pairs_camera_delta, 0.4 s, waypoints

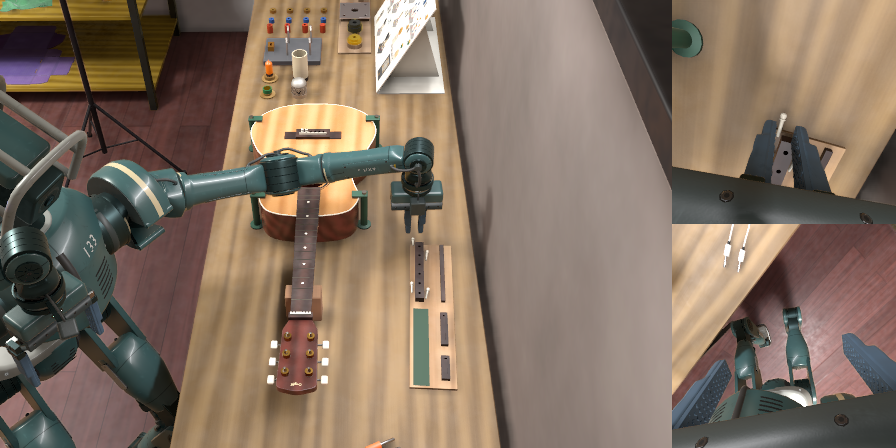R -408 192 1227, 2 72 69, -61 56 -56, 110. L 177 6 1843, 2 71 70, 100 -2 -1, 17. Base. Camera 2132, -2 -72 -69

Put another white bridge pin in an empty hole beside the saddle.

R: position x=+0 y=+0 z=+0 | L: position x=+0 y=+2 z=+2 rotation rx=+0.0 ry=-0.4 rz=-0.3 | base forward=+0 left=+0 turn_left=+0.0
